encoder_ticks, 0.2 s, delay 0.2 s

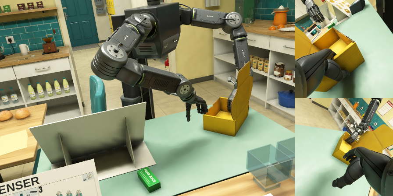R joints 47 80 -91 131 -110 28 155, 300 -207 138, 1 0 -100, 31 95 1, 70, tips 12 -2 104, 18 80 105, 4 81 105, -11 81 102, -23 80 90. L joints 81 24 -146 81 -8 28 68, 393 116 22, -13 3 -99, 20 98 0, 3, tips 12 -28 104, 17 -44 105, 3 -43 105, -11 -43 102, -23 -45 91. Torso joints 803. Base. Camera 606 -1107 636, -47 79 -39, 88 46 -11
2587,2962,1013,3533,802,2367,3806,70,12,-2,104,18,80,105,4,81,105,-11,81,102,-23,80,90,2974,2319,389,2969,1960,2371,2817,3,12,-28,104,17,-44,105,3,-43,105,-11,-43,102,-23,-45,91,803,0,0,2048

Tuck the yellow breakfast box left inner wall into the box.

2599,3050,1023,3369,1238,2358,3374,70,13,-2,104,18,80,105,4,81,105,-11,80,102,-23,81,89,2944,2374,450,2906,1807,2496,2829,3,12,-27,104,17,-45,105,3,-44,105,-11,-44,102,-23,-46,91,804,0,0,2048
